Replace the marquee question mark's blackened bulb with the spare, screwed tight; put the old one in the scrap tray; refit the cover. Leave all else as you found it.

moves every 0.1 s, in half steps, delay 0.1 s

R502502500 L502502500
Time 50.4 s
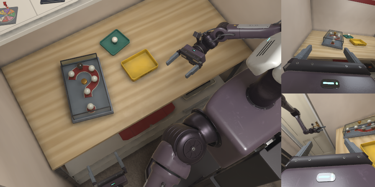C567 R549799407427507432438535570110e657743423 L471813311455515588589496546110e497730241

R502502500497502492500
R502504504492504483500
R503506508482508466500
R505508511474514449500
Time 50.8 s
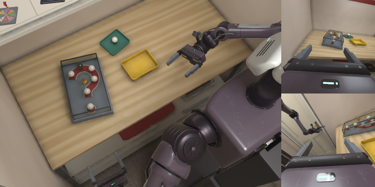C567 R549800408427511433443545569110e658743423 L471814311455515588589496546110e497730241

R506508515469520439500
R506508517465524436500
R506510517465530436500
R506510517465534438500
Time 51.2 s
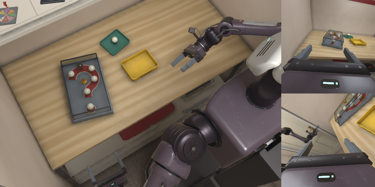C567 R550801412425531441490582556110e663741421 L471813311455515588589496546110e497730241

R506510519465538440500
R506508519465540444500
R508508519466544445500
R508508519464548448500
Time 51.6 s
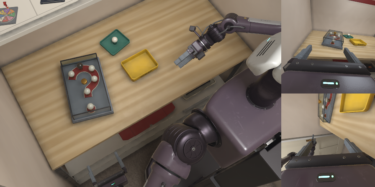C567 R552803416427550453542587527110e667740420 L471813311455515588589496546110e497730241

R506508519464552452500
R506510519467556455500
R506508519469558457500
R508506519469560461500 L500500498500500500460
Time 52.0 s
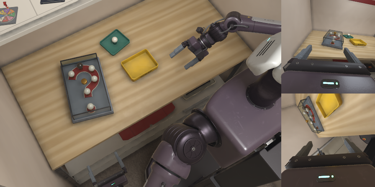C567 R553805420430563466569571487110e669739418 L471813311455515588589496546110e497730241

R506506519470564465500 L499502506498500500460
R506508519470566469500 L496502519498502500460
R508506521471568473500 L489502542494502499500
R508506521471570475500 L479504567489504495500
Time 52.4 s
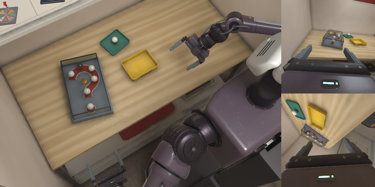C567 R555806426435575486562541433110e670740417 L469813316456517588589497545096e494729243

R508506521473570479500 L475504585485506496464
R506506521476572485500 L473504596483506496500
R508504521479574488500 L471506602483506494500
R508504521479576492500 L469504604483506494500
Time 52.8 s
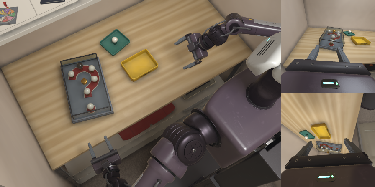C567 R556807430442581502525521406110e670741416 L464814334460527587591499542060e487726247

R508504521481576496500e494512497 L469504602483508496500
R508504521482576500500 L471504600483508496500
R508502521485576506500 L471504602483508494500
R510504519485576510500 L471504602483508494500
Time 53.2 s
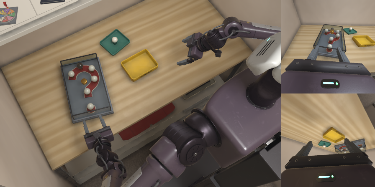C567 R558807436452584525462505408110e668746414 L457815360466541585593501536060e481729254

R510502519487576513500 L471504600485508494500
R508502519490576517500 L471504600485508494500
R508500521492576521500 L471502598485508494500
R508500521495574525500 L474504593485508494500
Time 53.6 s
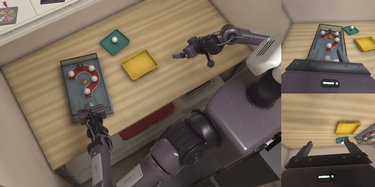C567 R559807440460582541421492439110e667750411 L451816380472550582595501532060e481737260

R510500521497572530500e505504491 L481506579487508495500
R510500519498570534500e501492508 L484506558492506497500
R508498519500568536500e489484525 L492504533494504497500
R508498519502564538500e472476541 L498504514
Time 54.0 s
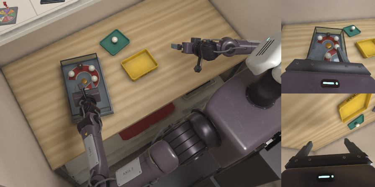C567 R561807445470574561406466495110e666752410 L446817397478558579596500526060e479748274

R510498517504552532500e469474544
R510498513503536524500 L502502500
R505500508504520516500
hold
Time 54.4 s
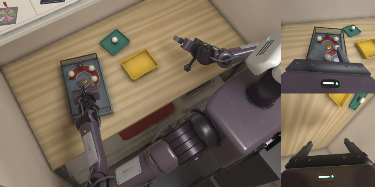C567 R563807448476567570416449520110e661748418 L446817398479558579596500526060e479749275

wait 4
R502502498
L502502496
hold
L502500498
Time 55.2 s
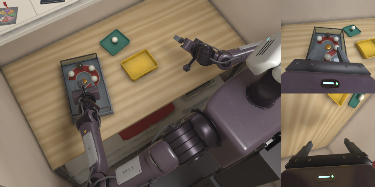C567 R563807448476567571417449520110e660747418 L446817397479558579596500526060e480749275

hold
hold
L501508506
L500520514
R502502498 L497534525
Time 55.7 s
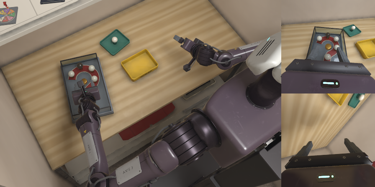C567 R563807448476567571417449520110e660747418 L446818398478558579596500526060e480749275

L494542533
L494536533
L497526525500500500460
L498516514500500500460
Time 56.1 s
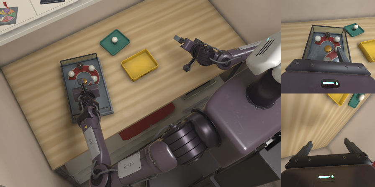C567 R563807448476567571417449520110e660747418 L445826405479558579596500526060e482755284

L501508506500500500460
hold
L502502498500500502460
L500502498500500502470
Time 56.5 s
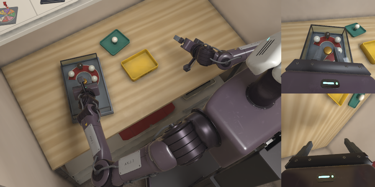C567 R563807448476567571417449520110e660747418 L444828407479558579596500526030e482757287

L502502498500500500500
hold
hold
L502496498
L502488498
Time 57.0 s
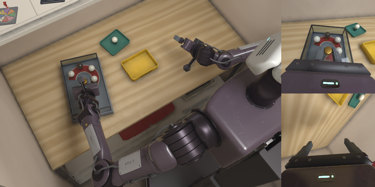C567 R563807448476567571417449520110e660747418 L444828407479558579596500526027e482757286

L500468500
L498446500
R504500498 L492430497
L479430492502498502500
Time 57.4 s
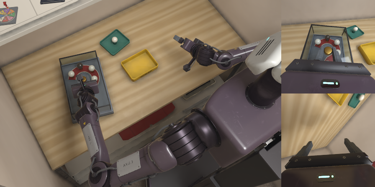C567 R562807448476567571417449520110e660747418 L444820407479558578596500526027e480754284

L454446485502492500500
L429468478500490500500
L410484470500488500500
L399492465500484502500e493498511
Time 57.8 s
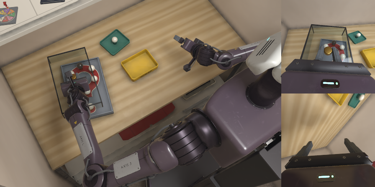C567 R563807448476567571417449520110e660747418 L429810402473558577594499533027e476748282

L395496463500484502500
L397498465502484502500
L404498467502486502500
L416498471500488500500
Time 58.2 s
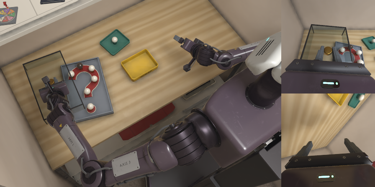C567 R563807448476567571417449520110e660747418 L406810395465558574590500544027e474748287

L439496479500490500500
L464498486500492502500
L487498491
hold
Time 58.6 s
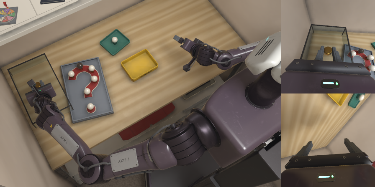C567 R562807448476567571417449520110e660747418 L396810392460558571587500548027e473747290

hold
hold
L502498500
hold
L504498502
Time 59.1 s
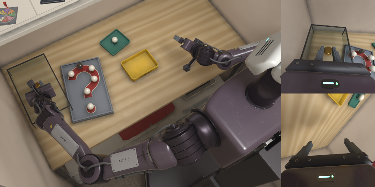C567 R563807448476567571417449520110e660747418 L396810392460558571587500549027e473747290

L506498503 B500501501
L509496507500502500500 B501501503
L511498511 B502502505
L514498515502502500500 B502503506
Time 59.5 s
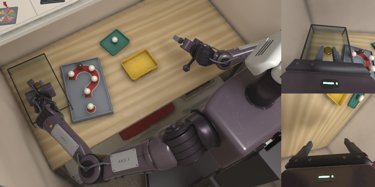C567 R561807447476567570416449520110e660747419 L396810393461558571588500548027e473747290

L518498520502504500500 B502504507
L521498522500504500500 B502504508
L525498525500504502500 B503504509
L528498531500504502500 B503505511
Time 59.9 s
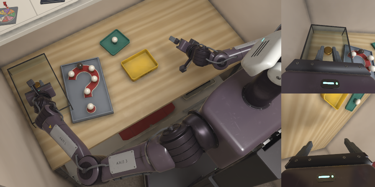C567 R556807447474567570416449518110e656747420 L396810393461558571588500548027e472748289

L530498535500506500500 B503506513
L532496537502506500500 B504507514
L535498538502506500500 B505507514
L537500544500506500500 B505507515
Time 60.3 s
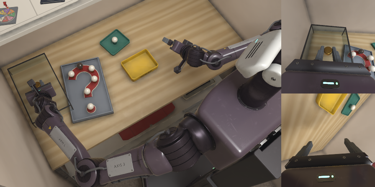C567 R547807445471567569415449514110e647747423 L396810393461558572588500548027e470749287

L540498548500508500500 B505508517
L544496549500508500500 B505509518
L544498551502508500500e507514527 B505509519
L544496553502508502500e509518529 B505509520
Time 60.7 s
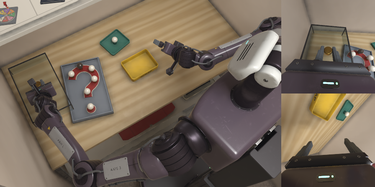C567 R537807442468567567415449510110e639747425 L397810394461558572588500548027e468751286

L548498555500508502500e505514530 B506510521
L551498561500510500500 B506511521
L551498561502510500500 B506511522
L553498560502510500500 B507510522
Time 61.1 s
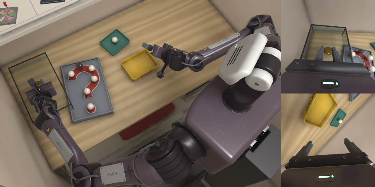C567 R522807438463567565414449504110e624747428 L397810394461558572588500547027e467754283

L555498562500510500500 B507511523
L556496568500510500500 B507511523
L556498566500510500500 B507511524
L556498564502510502500 B507512524
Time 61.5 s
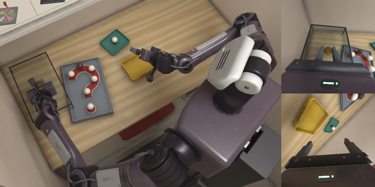C567 R508807432458567562414449498110e610747430 L397810395462558572588500547027e464756282

L558498566502510502500 B506512524
L558498566500510500500 B506512524
L556496566500510500500e509510543 B507512525
L558498566500510500500 B507512524
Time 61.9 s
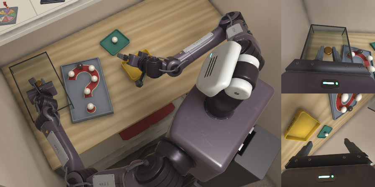C567 R494807425454567558415449491110e596747430 L398810395462558572588500547027e463757280

L556500564502510500500 B507511524
L556498564502510500500 B507511524
L555496562500510500500 B507511523
L553496562500510500500 B507511523
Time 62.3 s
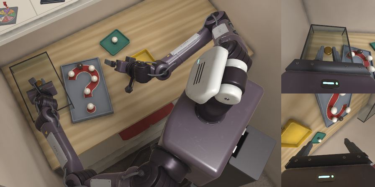C567 R482807418450567555415449486110e585747430 L398810395462558572588500547027e462758279

L553500560500510500500 B506511523
L551498559502508500500 B506510522
L551498557502508500500 B506510521
L549496557500508502500e513502541 B506510520
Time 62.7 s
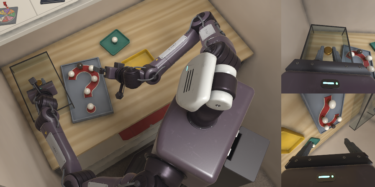C567 R470807410446567552417449480110e572747429 L398810395462558572588499547027e460758278

L546498555500508502500e513502541 B506510519
L546498549500508500500e510500537 B506509519
L541498546500508500500 B505508518
L539498544502508500500 B504508517
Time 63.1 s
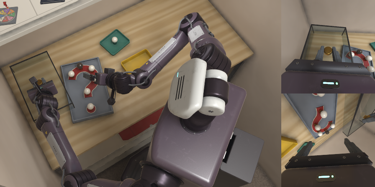C567 R459807401443567548418449474110e558747427 L398810396462558572588500547027e460758279

L539498542502506500500 B504508516
L536498538500506500500 B504507514
L532496535500506500500 B504506513
L528498531500504500500 B504506512
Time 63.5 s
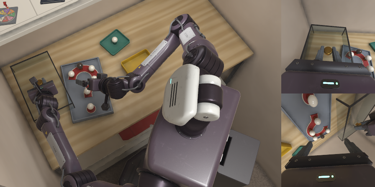C567 R452807395441567546419449471110e551747425 L398810396462558572589500546027e460758278

L525498529500504502500 B504505511
L523498524500504502500 B503504510
L520498520502504500500 B502504508
L520498516 B502504507
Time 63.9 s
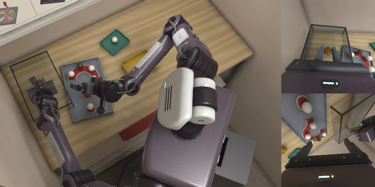C567 R447807391440567544420449468110e544747424 L398810396462558572588500547027e459757279

L515498512500502500500 B502503505
L511500509 B501502504
L507498505 B500501503
L506496501
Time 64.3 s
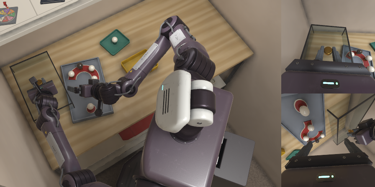C567 R445807389439567543421449467110e541747422 L398810396462558572588500547027e459756279

hold
hold
hold
R498504504492504499460
R495508513486510498460
